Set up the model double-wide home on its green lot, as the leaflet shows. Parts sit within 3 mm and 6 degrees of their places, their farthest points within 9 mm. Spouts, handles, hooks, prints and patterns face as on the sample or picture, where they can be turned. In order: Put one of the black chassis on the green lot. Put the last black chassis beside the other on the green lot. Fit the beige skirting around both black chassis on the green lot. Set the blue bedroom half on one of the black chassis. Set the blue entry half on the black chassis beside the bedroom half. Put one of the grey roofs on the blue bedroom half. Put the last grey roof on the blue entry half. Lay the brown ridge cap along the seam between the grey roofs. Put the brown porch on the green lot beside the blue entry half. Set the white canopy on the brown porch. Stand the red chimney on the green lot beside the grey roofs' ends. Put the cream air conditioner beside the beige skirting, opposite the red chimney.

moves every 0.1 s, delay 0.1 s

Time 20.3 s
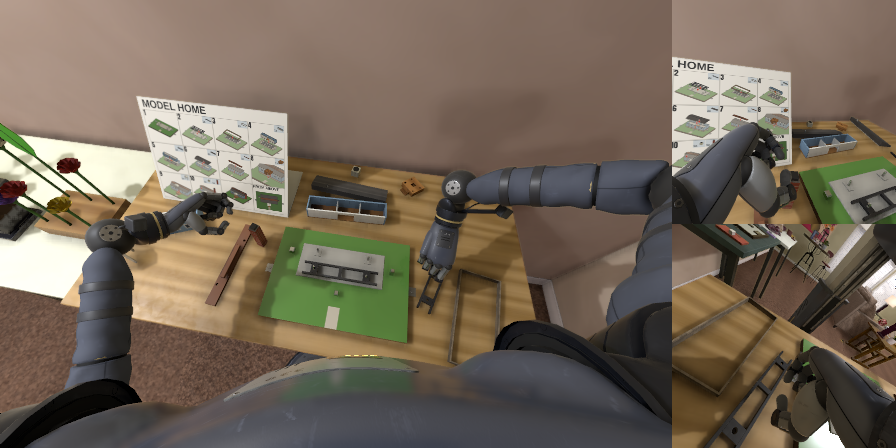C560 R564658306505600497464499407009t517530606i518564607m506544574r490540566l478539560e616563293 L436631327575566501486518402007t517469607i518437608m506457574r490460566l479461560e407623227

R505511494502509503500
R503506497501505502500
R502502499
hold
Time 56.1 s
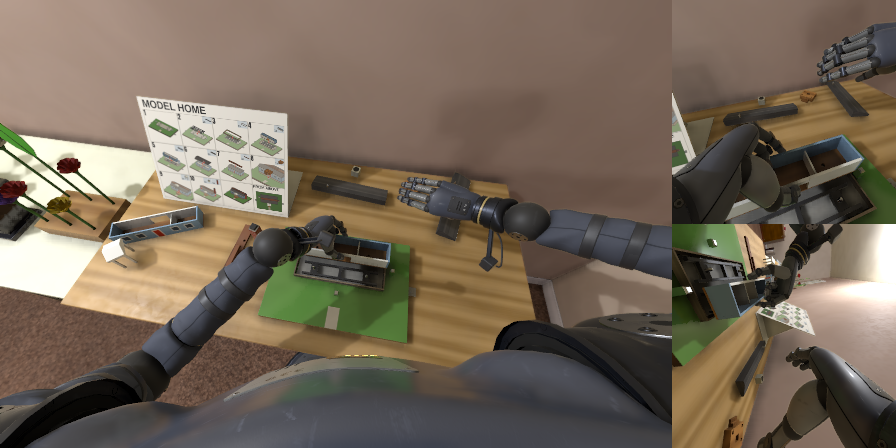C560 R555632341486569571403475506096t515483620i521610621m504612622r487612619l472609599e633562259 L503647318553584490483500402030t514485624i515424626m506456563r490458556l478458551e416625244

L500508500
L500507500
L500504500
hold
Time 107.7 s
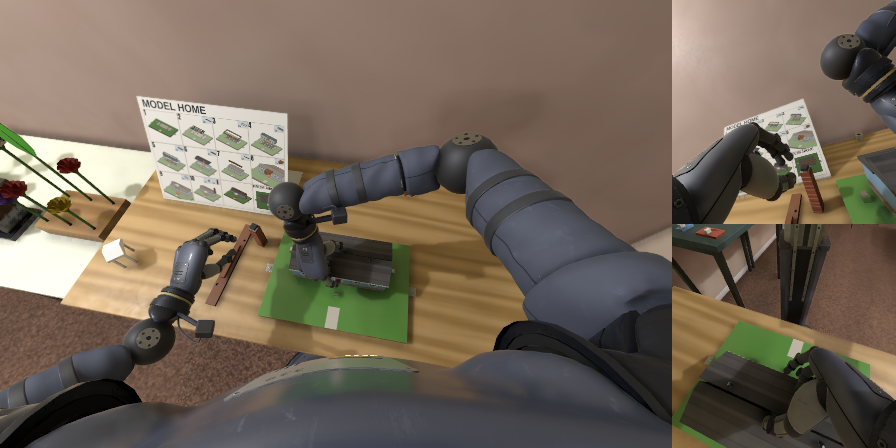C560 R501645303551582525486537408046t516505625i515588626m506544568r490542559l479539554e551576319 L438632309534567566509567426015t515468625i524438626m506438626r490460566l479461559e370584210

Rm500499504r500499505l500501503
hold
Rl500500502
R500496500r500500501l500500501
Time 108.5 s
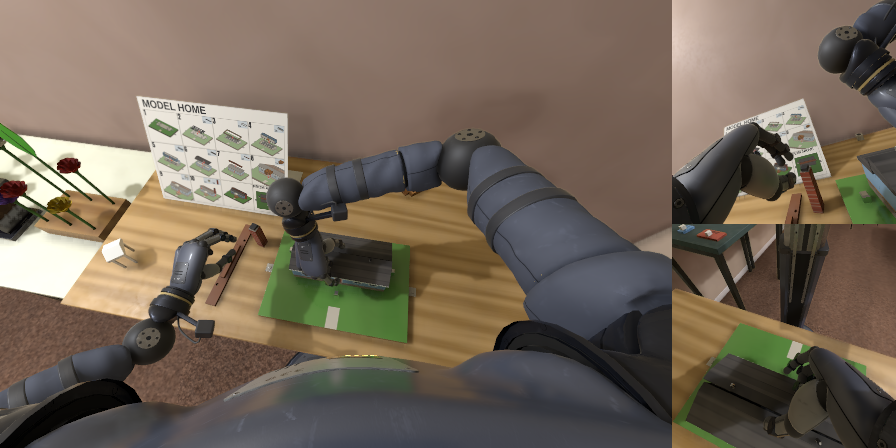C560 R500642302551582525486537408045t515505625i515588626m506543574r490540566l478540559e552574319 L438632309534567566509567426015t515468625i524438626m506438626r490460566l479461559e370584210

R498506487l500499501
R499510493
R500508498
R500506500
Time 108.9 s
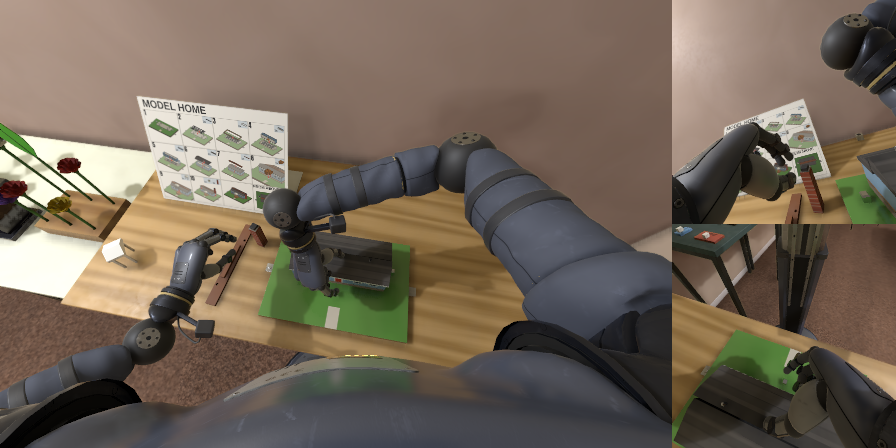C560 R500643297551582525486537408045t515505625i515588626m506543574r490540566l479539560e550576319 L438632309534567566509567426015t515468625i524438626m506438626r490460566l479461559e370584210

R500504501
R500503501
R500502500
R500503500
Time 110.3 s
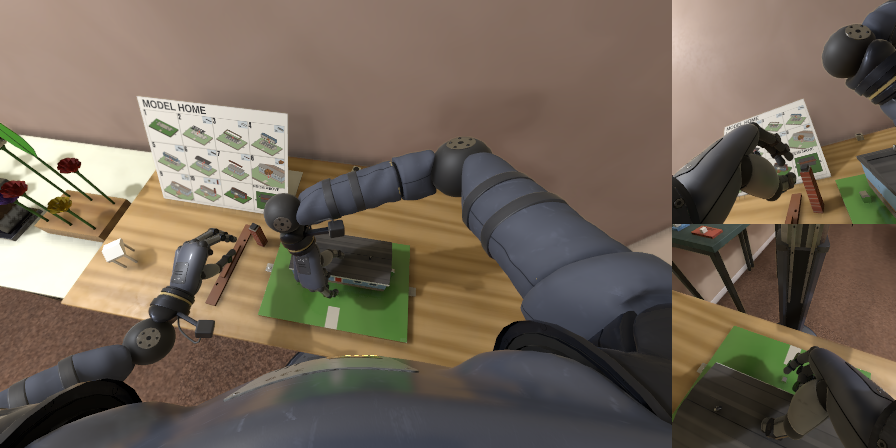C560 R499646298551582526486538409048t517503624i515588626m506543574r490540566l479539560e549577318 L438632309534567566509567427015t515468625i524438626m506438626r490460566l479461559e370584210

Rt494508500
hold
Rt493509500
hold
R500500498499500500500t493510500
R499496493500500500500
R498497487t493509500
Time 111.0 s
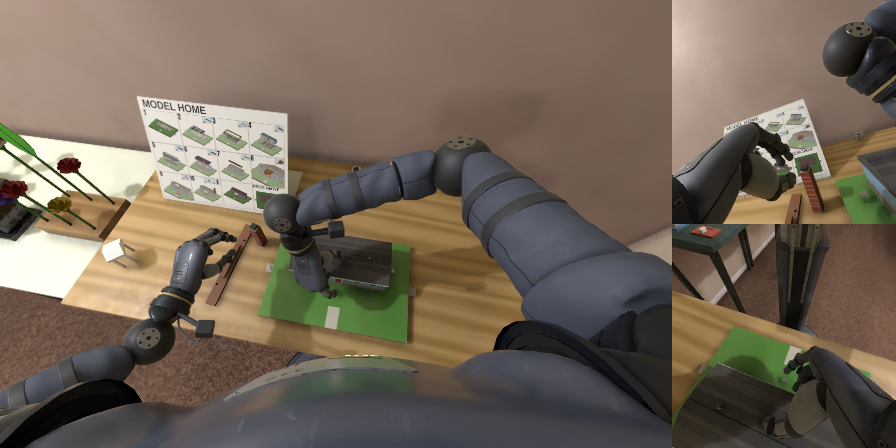C560 R499645297551582527486539409045t514505624i515588626m506543574r490540566l479539560e549577318 L438632309534567566509567426015t515468625i524438626m506438626r490460566l479461559e370584210

R496501480
R497506482t503497500
R499509491t505493500
R500508498t505493500
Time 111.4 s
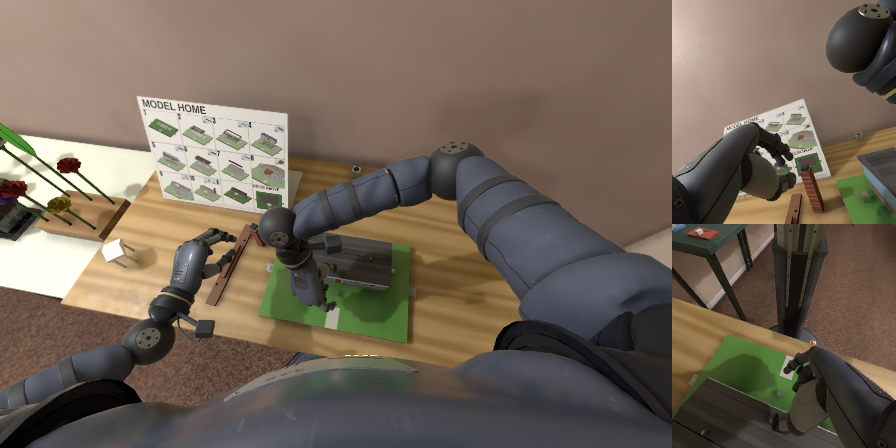C560 R498647290551582527486538409040t511511624i515588626m506543574r490540566l479539560e548579318 L438631309534567566509567426015t515468625i524438626m506438626r490460566l479461559e370584210

R500506500
R501505501t501498500
R502505501t500499500
R502506501
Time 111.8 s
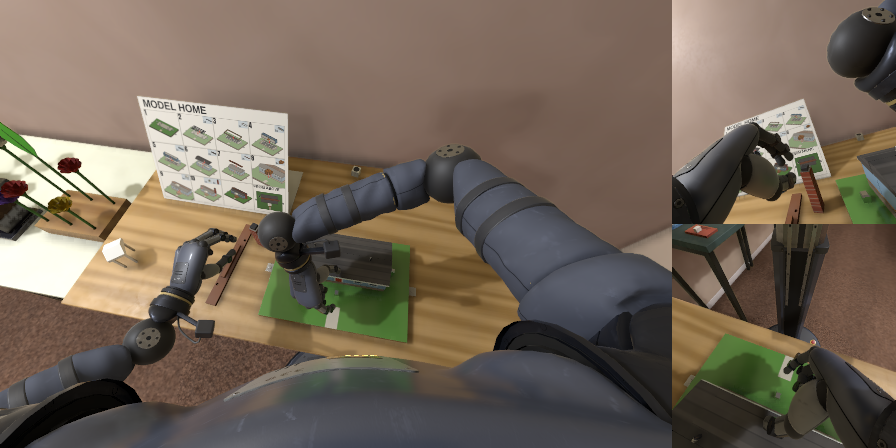C560 R498648290551582527486539409046t516505624i515588626m506543574r490540566l479539560e547580317 L438632309534567566509567427015t515468625i524438626m506438626r490460566l479461559e370584211

R502506502
R503506502t498502501
Rt497502501
Rt496504501
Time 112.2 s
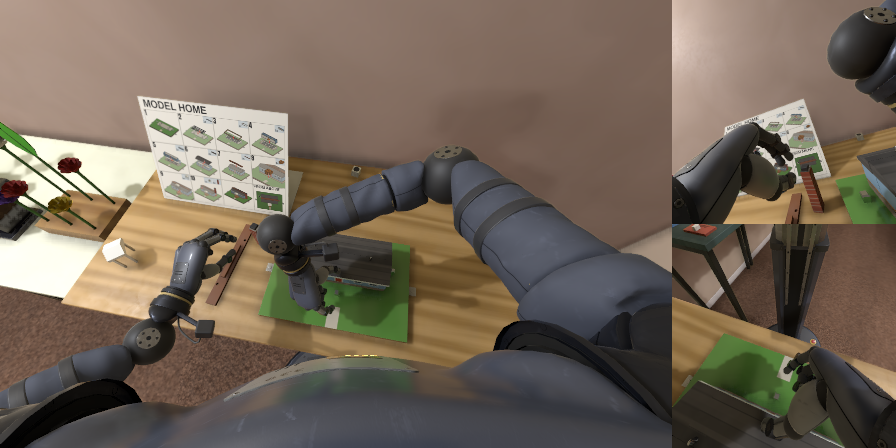C560 R497649289551581528486540409049t518502624i515588626m506543574r490540566l479539560e546580317 L438632309534567566509567427015t515468625i524438626m506438626r490460566l479461559e370584211

Rt495505500
Rt495506500
Rt495506500
Rt494507500
hold
Rt494508500
Rt493508500
Rt493509500
Lt500501500i500498500m500501499
Rt493509500 Lt500510502i499487502m499507494
Rt492510500 Lt500526502i497472502m499518476
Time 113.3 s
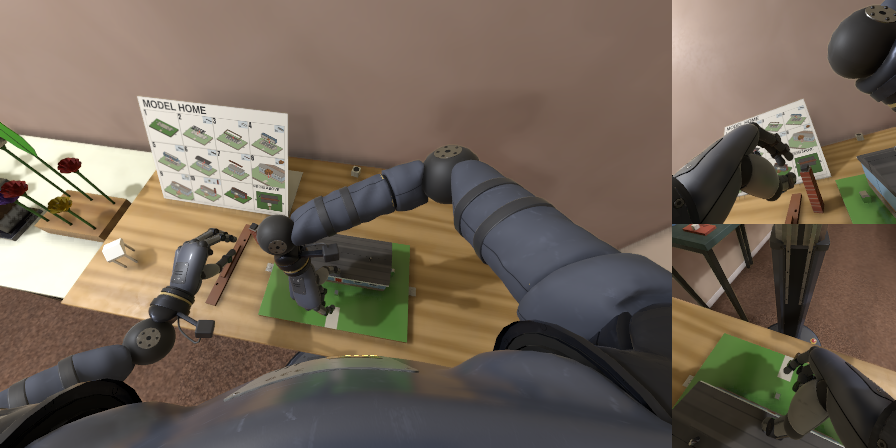C560 R497649289551581528486540410048t517503624i515588626m506543574r490540566l479539560e546580317 L438631309534567566509567427015t515468625i524438626m506438625r490460566l479461559e370584211

Lt500534500i494466499m500519459
Rt492511500 Lt500533497i495471496m501508461
Lt500521496i494483496m501502477
Lm500500492
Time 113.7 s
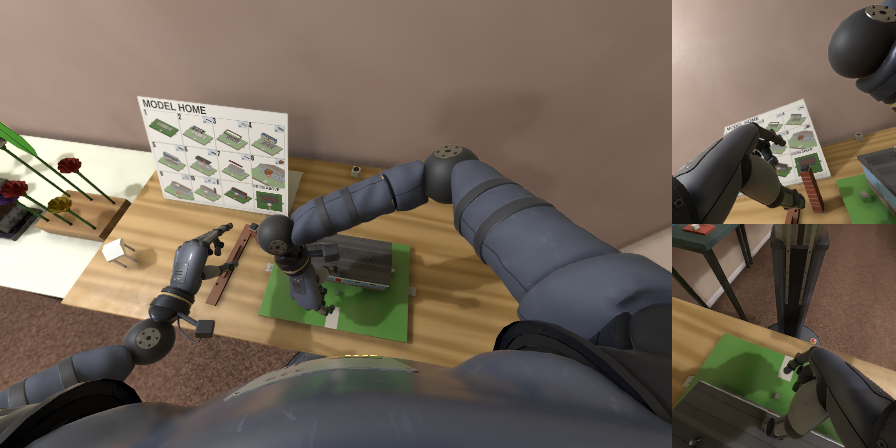C560 R497649289551581528486540410047t516503624i515588626m506543574r490540566l479539560e546580317 L438631309534567566509567427056t515502626i519402626m506458585r490460566l479461559e370584211

Rt492512500 Lm500500495
hold
R502501503 L500501502499499500500t500487502i499508502
R502494503t493512499 L499504502498496501500t501484500i500511502
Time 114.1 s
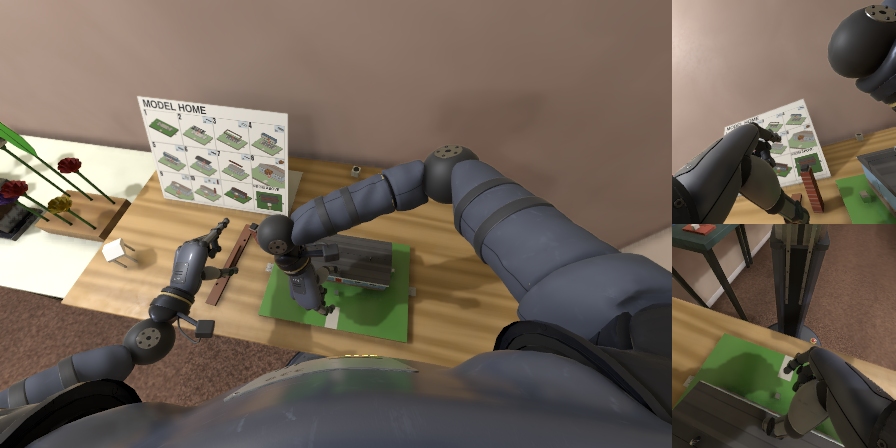C560 R497649289551581529486541410047t516504624i515588626m506543574r490540566l479539560e546580317 L438631309534567566509567427071t515512623i515394624m506457575r490460566l479461559e370584211

R503486504497502503500 L499507502496492501500t500485497i500512501
R506479508498507506500t499503500 L498510501494487502500t500489491i500511495
R511476513500512510500t504493501 L498513500492483502500t501488484i500510490
R517478520502516513500t505491501 L498515501491479502500t501490486i501512483
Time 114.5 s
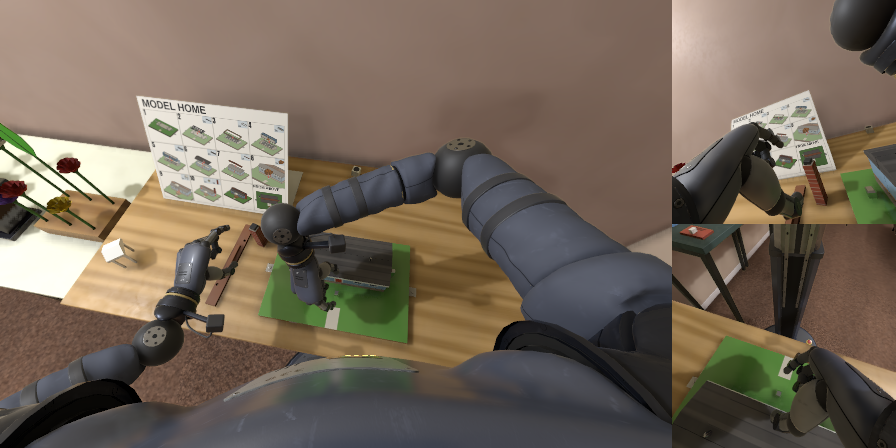C560 R499643291549584524480538410035t510515624i515588626m506543574r490540566l479539560e552577318 L437635309525571565517563424045t515493620i515410625m506457574r490460566l479461559e373589209

R521481525504518515500t504492500 L498515502489477502500t501489491i501511487e528537502
R523485525506519516500 L498514503488477500500t500490497i501510493e531538506
R523488524509519517500 L496514504487477499500t501489499i501510498e534537508
R523490522511518517500 L495515504487477498500i501506499e536535512
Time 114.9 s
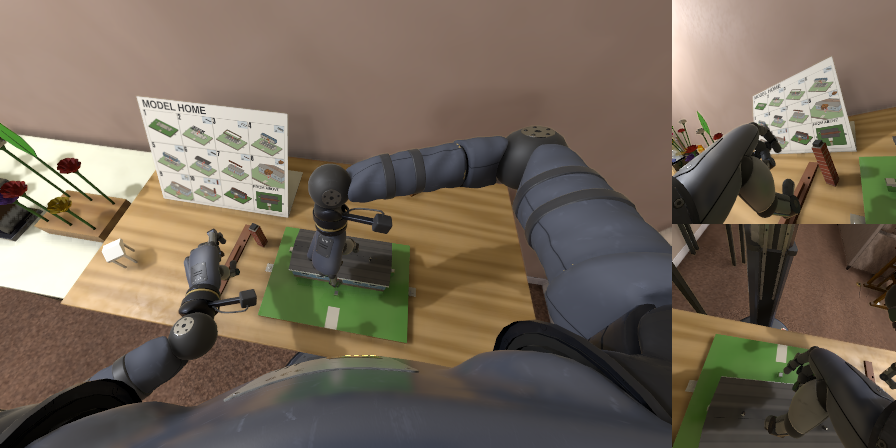C560 R506635300534592519449535421045t514506624i515588626m506543574r490540566l479539560e577571317 L435641310503582558542551425023t516479607i516425608m506457574r490460566l479461559e384604209

R523494520512517517500 L494514504486477497500i501506500
R522497518513516517500 L494514505485478496500t499506500i500501500
R522499518514515517500 L493515506485479495500t500503499i501505499m500500498r500500498l500500498
R522500519514514517500 L492515506485479494500t501500500i500502500m500499500r499500500l500500501
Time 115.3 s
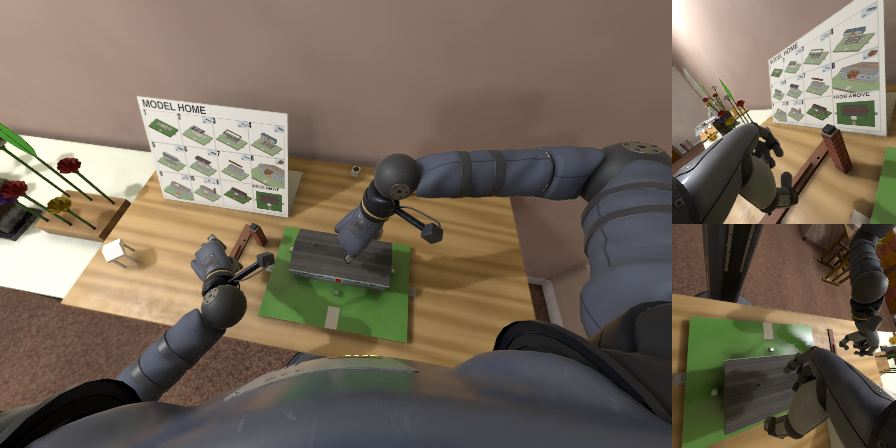C560 R516632310516594529422530445045t514505624i515588626m506543574r490540566l479539560e603569304 L432648311491592538569533435014t517473607i517432608m506457574r490460566l479461559e400619216

R522501520514514518500 L491515505486479493500t501497500i500501500m500500501r500500501l500500501
R523502521514514519500 L491515505487479493500t499500500i500501500m500500501r500500501l500500501e526512527
R524502523513514519500 L491514505488481494500t500498499i501503499m500500499r500500499l500500499
R527502526512514520500 L491513505490484494500t500499500i500499500m500500501r499500500l501500500
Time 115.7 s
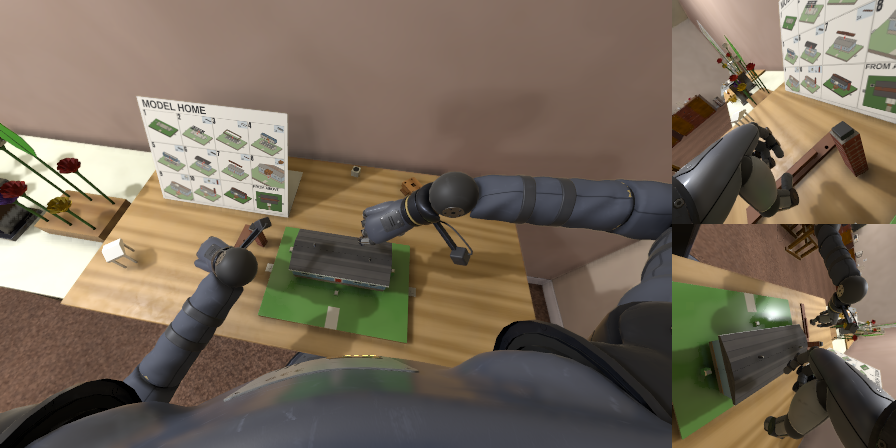C560 R525632320499588547406515470045t514505624i515588626m506543574r490540566l479539560e621568285 L428656313493599514589512456013t517474606i517434608m506457574r490460566l479461560e413626226

R531502528510514520500 L492512504493488495500i499499500m500500501r500500501l501500500
R536501528509514519500 L494509503495492496500m500500501r500500501
R539499527508513517500 L496505501497495498500
R541498523507511514500 L498502500
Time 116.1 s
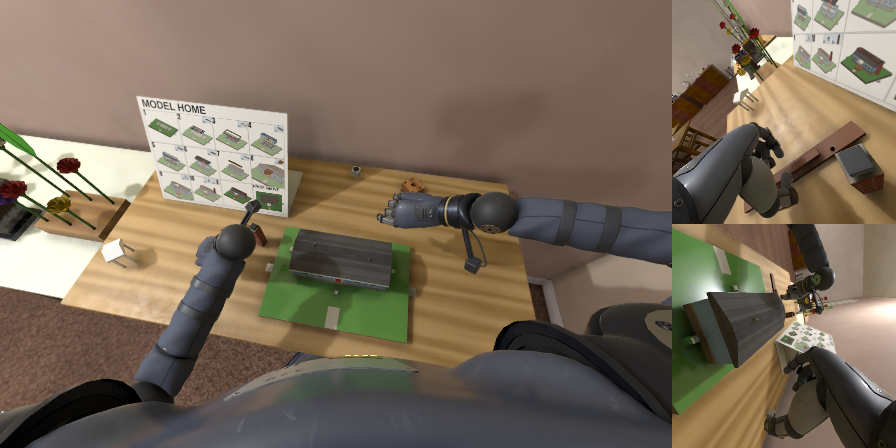C560 R539632332487577562401490492045t514505624i515588626m506543574r490540566l479539560e630564268 L425661314500600501596500473012t517473606i517434607m506457575r490460566l479461560e419628233

R536498518506510509500
R527499512505507505500
R516501506503504502500
R506500503502502501500
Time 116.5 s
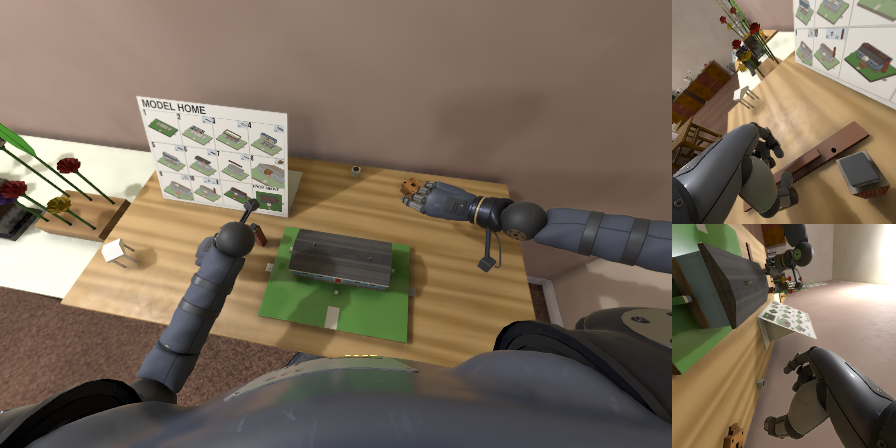C560 R554631340485569571403475504045t514505624i515588626m506543574r490540566l479539560e633560261 L425661314500600500597500475012t517473606i517434607m506457575r490460566l479461560e420628234

R501500501
hold
hold
L500508501
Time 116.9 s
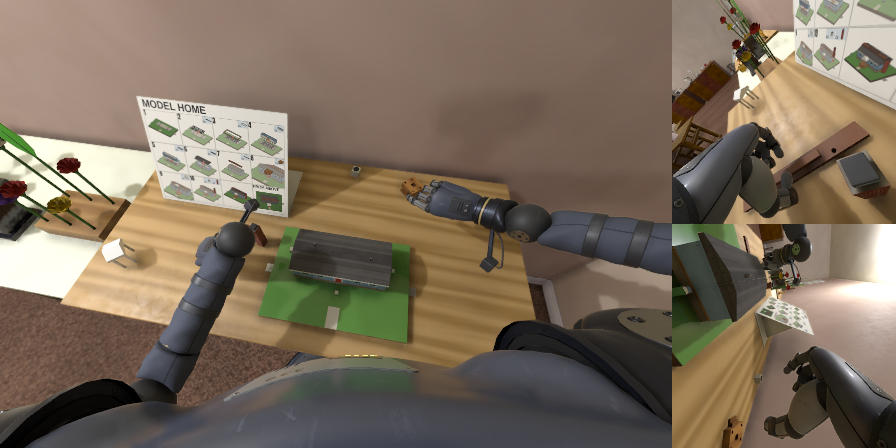C560 R556631341486568572404474506045t514505624i515588626m506543574r490540566l479539560e633560260 L425661314500600500597500474012t517473606i517434607m506457575r490460566l479461560e420628233

L500516501
L500517501
L500514500
L500508500
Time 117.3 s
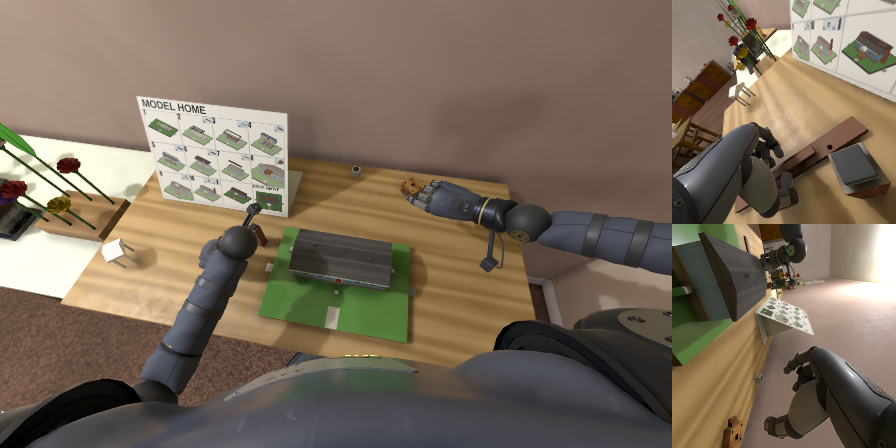C560 R556631341486568572404474506045t514505624i515588626m506543574r490540566l479539560e633560260 L425666314500600500597500474012t517473606i517434607m506457575r490460566l479461560e421628233

hold
hold
Lt500496500i500504500
Lt500495500
Li500505500
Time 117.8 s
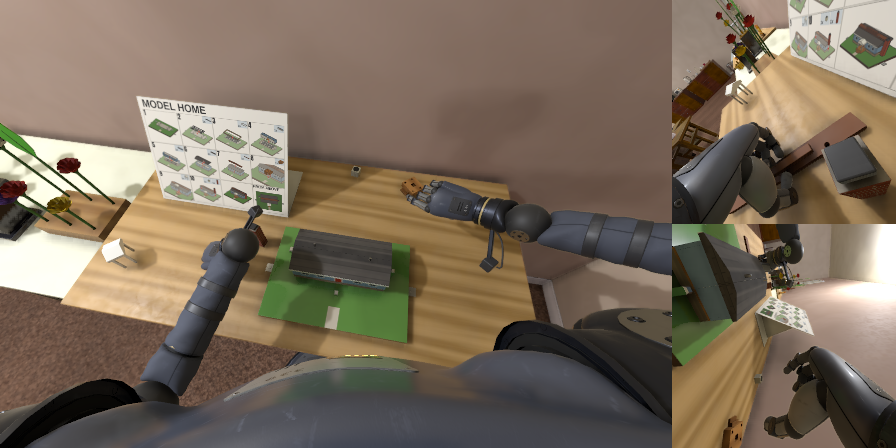C560 R556631341486568572404474506045t514505624i515588626m506543574r490540566l479539560e633560260 L425668315500600500597500474011t517472606i517435608m506457575r490460566l479461560e421628232

Li500499500
Lt500502500i500501500
Lt500500499i500503499m500500498r500500498l500500499
Lt500497498i501506498m500500497r500500497l500500497
Lt501498498i501503498m500500497r500500497
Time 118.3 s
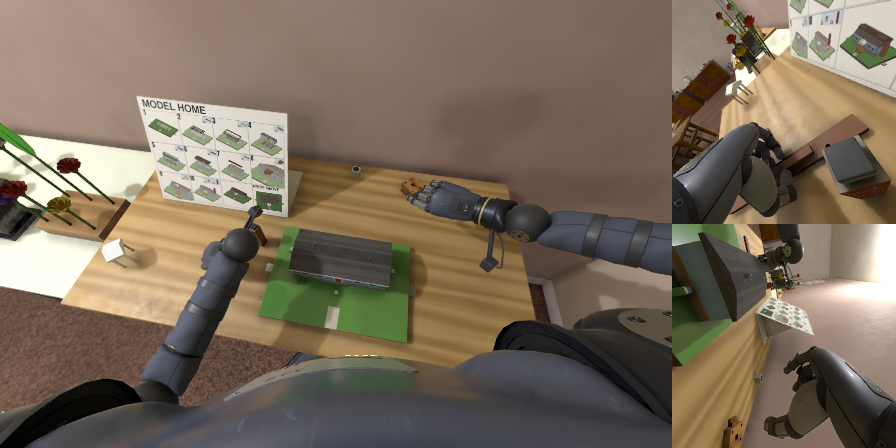C560 R555631341486568572404474506045t514505624i515588626m506543574r490540566l479539560e633560260 L425668315500600500597500474007t517470606i518438608m506457574r490460566l479461559e421628232

Lt501497499i501504499m500500497r500500497l500500497
Lt500497499i500503499m500500497r500500497
Li500504499m500500497r500500497l501499498
Lt500496499i500504499m500500497r500500497l501499498
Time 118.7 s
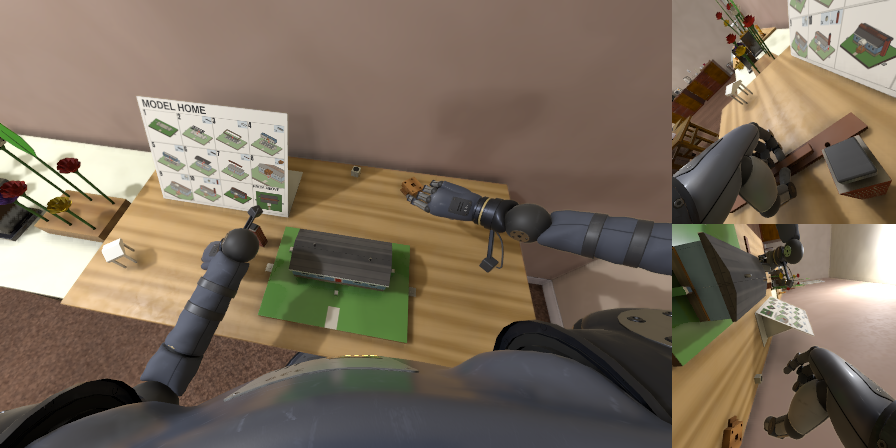C560 R555631341486568572404474506045t514505624i515588626m506543574r490540566l479539560e633560260 L425668315500600500597500474002t518466605i519442606m506457570r490460562l479461556e421628232

Lm500500497l501499498
L500499500i501505499m500500497r500499497l500500498
L500494500t500496498m500500497l500500498
L500489500t500495499l500499498
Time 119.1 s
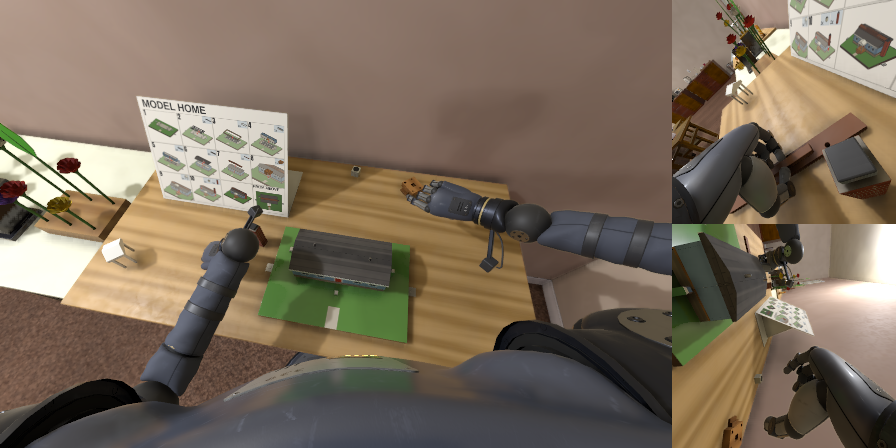C560 R555631341486568572404474506045t514505624i515588626m506543574r490540566l479539560e633560260 L425668315500600500597500474001t518466605i518442607m506457566r490460559l479460553e421628232

L499486500i501506497m500499498r500499499
L500486500
L500492500
Lt501495498m500499499r499499499l500499499
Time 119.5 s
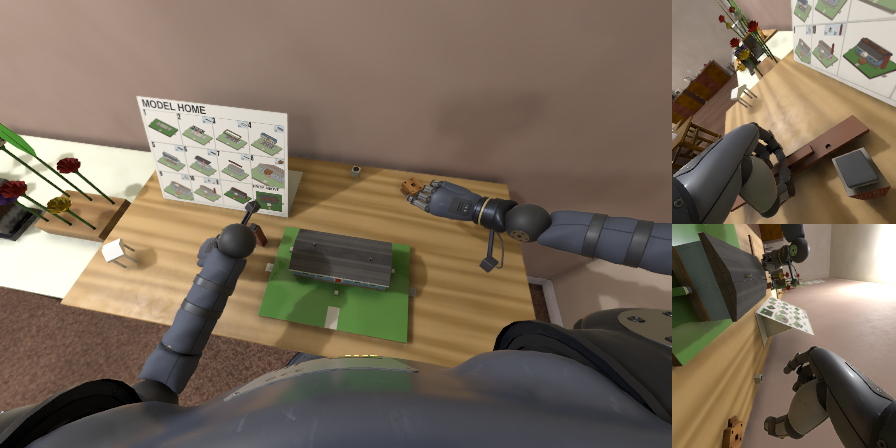C560 R556631341486568572404474506045t514505624i515588626m506543574r490540566l479539560e633560260 L425663314500600500597500474001t517465606i519442608m506456563r490459557l479459551e421628233

hold
hold
L498492503500503500500e493497504
L496483507500506500500e488496507
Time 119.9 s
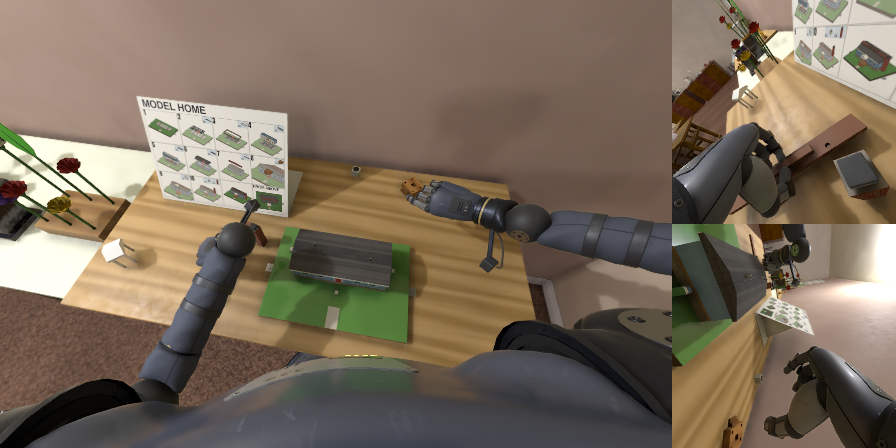C560 R556631341486568572404474506045t514505624i515588626m506543574r490540566l479539560e633560260 L425662314500600500597500474002t518466606i519443608m506455562r490458556l478458551e421628233

L495473512501509500500e486495511
L495465515501513500500
L503460516501519499500
L513461515501522499500
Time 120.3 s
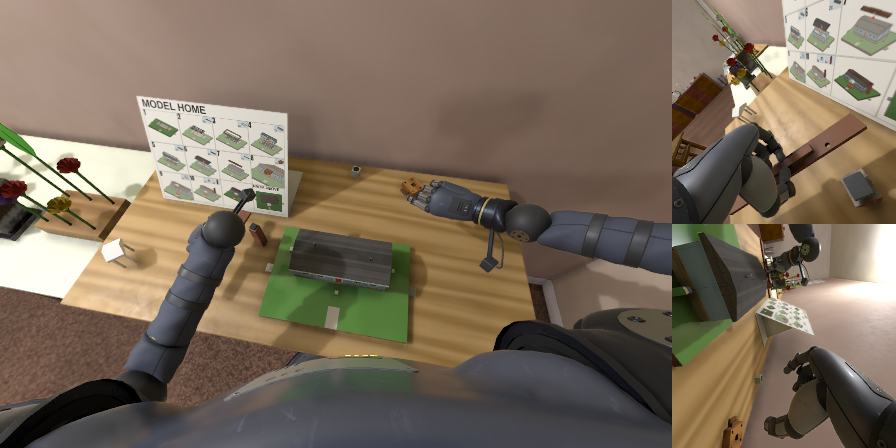C560 R556631341486568572404474506045t514505624i515588626m506543574r490540566l479539560e633560260 L423651319500600501592501461002t518466606i519443608m506455562r490458556l478458551e415626238

L527467510502524500500
L538474505502524500500
L545482501501523500500e502498512
L548487498501522500500e505499511
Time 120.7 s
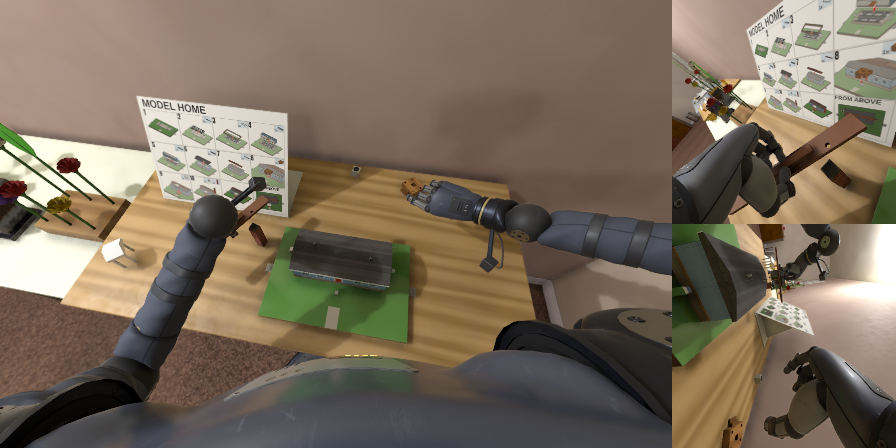C560 R556631341486568572404474506045t514505624i515588626m506543574r490540566l479539560e633560260 L434636324501600503573501431002t518466606i519443608m506455562r490458556l478458551e412623244

L548492495501521500500e509501509
L549495493500520500500e512502508
L550498492500520500500e514503508
L550500492500520500500e515503508
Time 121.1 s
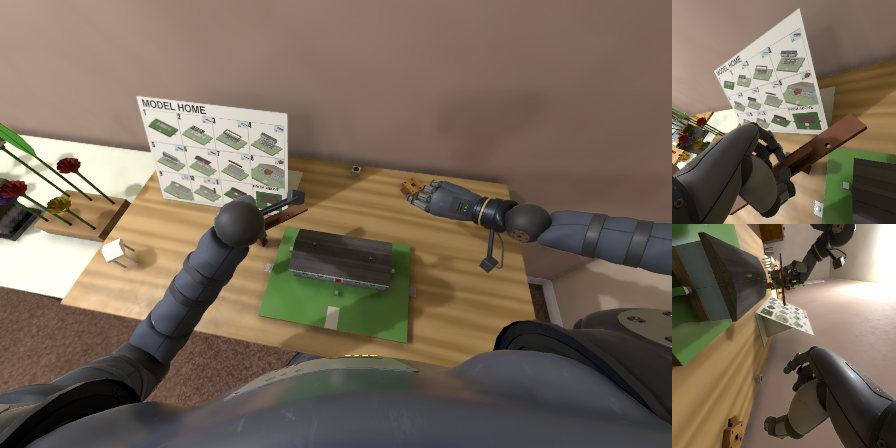C560 R556631341486568572404474506045t514505624i515588626m506543574r490540566l479539560e633560260 L455632322501600504547503412002t518466606i519443608m506455562r490458556l478458551e416624249

L549501491500519500500e516503508
L548503490500519500500e516502507
L548505490500519499500e516502506
L548507489499519499500e516501506
